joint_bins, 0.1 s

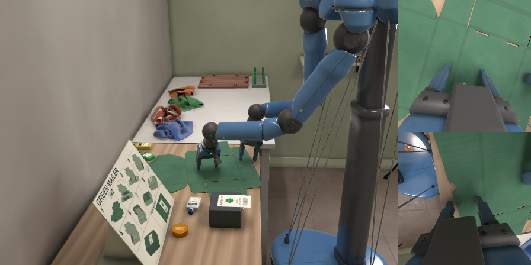R joints -26 -11 107 -4 -87 -67, 371 -90 19, 17 1 -99, 98 4 17, 55. L joints -20 24 60 24 -72 -65, 560 -46 20, 8 -44 -90, -98 -18 0, 69. Torso joints 740. Base. Camera 617 1571 871, -2 -92 -39, -100 4 -4

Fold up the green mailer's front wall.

128 128 129 127 131 128 149 128 128 128 128 128 128 190 128 128 128 128
